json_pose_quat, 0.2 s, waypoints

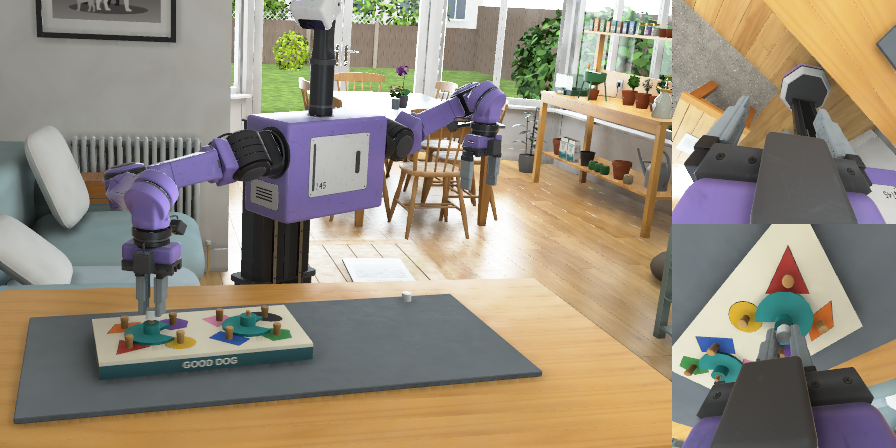R 346 -658 100, 0 0 -100, -80 -60 0, 20. L 350 280 229, 0 0 -100, 0 -100 0, 94. Base. Camera 1591 -1388 658, -70 66 -26, 68 73 5
{"right": {"position": [0.346, -0.658, 0.100], "rotation": [0.002, 0.894, -0.448, 0.000], "gripper": 0.020}, "left": {"position": [0.350, 0.280, 0.229], "rotation": [0.000, -1.000, 0.000, 0.000], "gripper": 0.094}, "base": [0.000, 0.000, 0.000]}

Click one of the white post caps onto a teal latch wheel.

{"right": {"position": [0.346, -0.658, 0.091], "gripper": 0.000}}
